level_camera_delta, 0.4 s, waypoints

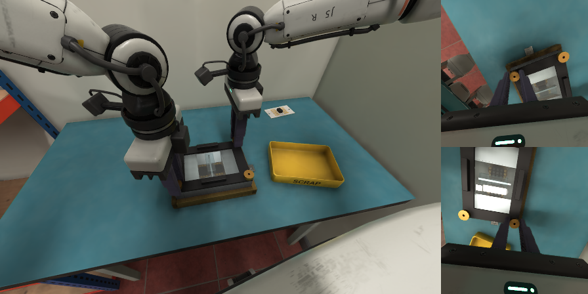R 46 332 344, 0 100 0, -21 0 98, 24. L -98 329 194, 0 100 0, 5 0 100, 23. Base. Camera 406, 0 73 68, 100 0 0

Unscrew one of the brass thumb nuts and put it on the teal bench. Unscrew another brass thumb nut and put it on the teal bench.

R500500500500442500491 L495481498500519500491
